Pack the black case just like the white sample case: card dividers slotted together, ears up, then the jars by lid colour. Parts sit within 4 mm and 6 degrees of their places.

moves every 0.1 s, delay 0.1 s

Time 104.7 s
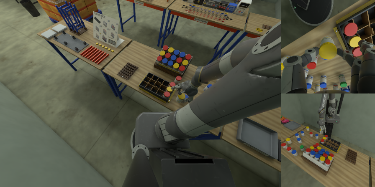C564 R580670332499600503458497591047t500463675i530595676m500533678r470595676e557521277

R456499529501507501500
R457500530500507501500
R458500529500507501500
R460499527501506501500
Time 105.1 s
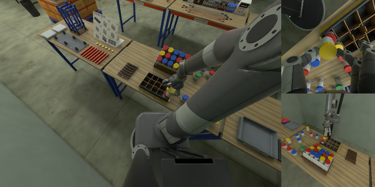C564 R560670345500600503469497595047t500463675i530595676m500533678r470595676e555522283

R468499522501505501500
R477500515501504501500e504504512
R487501509501503501500
R494502504
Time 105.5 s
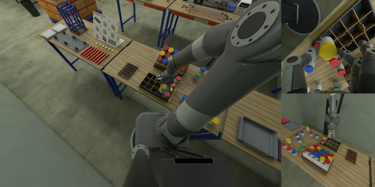C564 R547670354500600504476496597047t500463675i530595676m500533678r470595676e555524290

R498502501500501500500
R500501500
hold
R500500500
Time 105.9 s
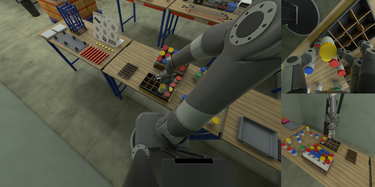C564 R546671355500600504478496597047t500463675i530595676m500533678r470595676e555524292

R500500500
hold
R500500500
R500504500
R500508500
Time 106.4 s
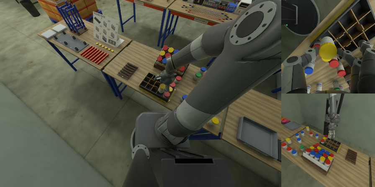C564 R546672355500600504478496597047t500463675i530595676m500533678r470595676e556524292

R500511500501500500500
R500513500
R500515499
R500516499
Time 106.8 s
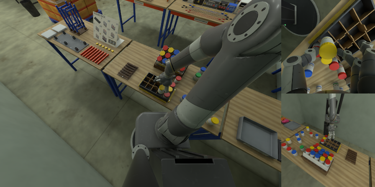C564 R546677355499600504478496597047t500463675i530595676m500533678r470595676e558526296

R500517500
R500518500
R500520500
R500522500
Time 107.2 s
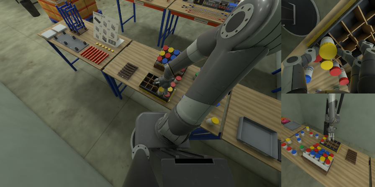C564 R546686355499600504478496597047t500463675i530595676m500533678r470595676e560530304

R500517500
R500511499t500515496m500477493
R500506499t500505499m500492498
Rt500499500m500501500
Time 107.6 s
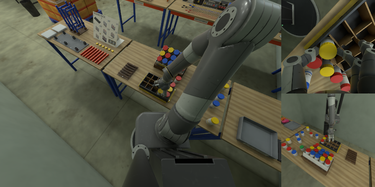C564 R546693354499600504478496597047t500463675i530595676m500533678r470595676e560534312

Rt500498500m500502500
Rt500497500m500503500
Rt500496500m500504500
Rt500494500i500515492m500506500r500514492
Ri500519489r500517491
R500499500t500498500i500519489r500517490
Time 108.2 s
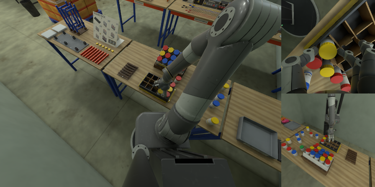C564 R546693355499600505478495597058t500458675i530598675m500539678r470598675e559534312

R500494500i500516489r500515490
R502488499i500511491r500513490
R512482496i500507494
R523480492i500505496r500505496
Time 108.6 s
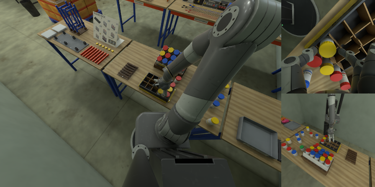C564 R546690354500600505478495597063t500456675i530620661m500542678r470619662e560532309

R535485488
R544493486r500501499
R548498485
R549500485e524502481
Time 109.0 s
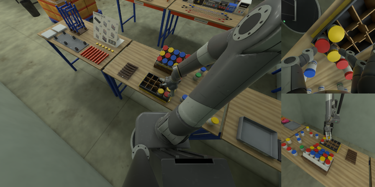C564 R561684350500600505478495597063t500456675i530624657m500542678r470624657e565529298

R548500485r500503497
R548500485500500500500
R548500484
R548500484
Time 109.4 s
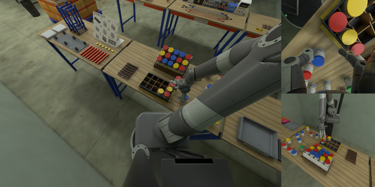C564 R583683343499600505477495597063t500456675i530625657m500542678r470622659e576530289

R549500485
R548500485
R547501485
R547502485
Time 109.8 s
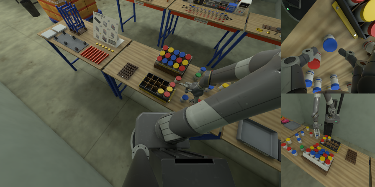C564 R605684336498600505477495597063t500456675i530625657m500542678r470622659e585532282

R543503486
R538503487
R526504491499500500500
R514505495
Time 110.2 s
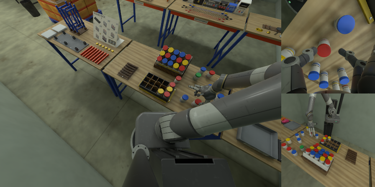C564 R624685330498600505477495597063t500456675i530625657m500542678r470622659e593537276

R505503499
R501501500
hold
hold
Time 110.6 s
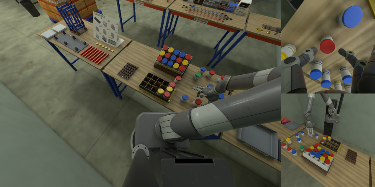C564 R628686329498600504477496597063t500456675i530625657m500542678r470622659e596539276

R500503500
R500508500500500499500
R500512501e507506503
R500514501t500504500m500496500r500502498
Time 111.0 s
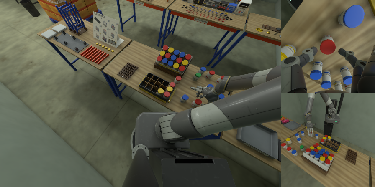C564 R628688329499600504477496597063t500456675i530625657m500542678r470622659e596539277

R500513500t500507500m500494500
R500509500t500505500i500498502m500492499r500501499
R499504500t500502500i500499500m500498500r500503497
Rt500504500m500496500
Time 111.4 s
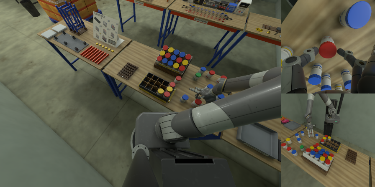C564 R628693329499600504477496597053t500460675i530625657m500536678r470621660e600542279

R500500500t500500501i500501499m500496501
R500500500500501500500m500499500
Rt500507499i500502498m500489498r500502498
Rt500516496i500497502m500479494r500498501
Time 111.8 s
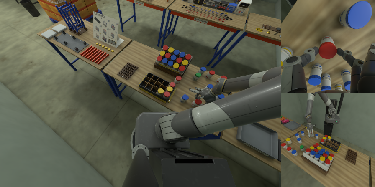C564 R628694329499600504478496597051t500460676i530622660m500535678r470621661e600542279

Rt500520494i500493505m500472491r500495504
R500494500i500493505r500494505
R499485500t500521494i500496503m500471490r500495503
R495471502t500520495i500499501m500470490r500496502
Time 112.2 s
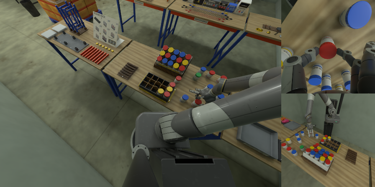C564 R628693329499600504478496597047t500463675i530610668m500533678r470613667e599542278

R489461505i500501499r500497502
R479459511i500501499r500492505
R470463517
R462472522i500502499r500495503
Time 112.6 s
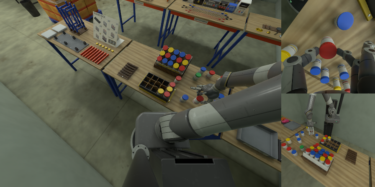C564 R623678331500600504478496598047t500463675i530606672m500533678r470608670e588533275

R455483524r500497501
R453492525e482493509
R453497525m500471490r500498501
R453499525t500519495r500496502
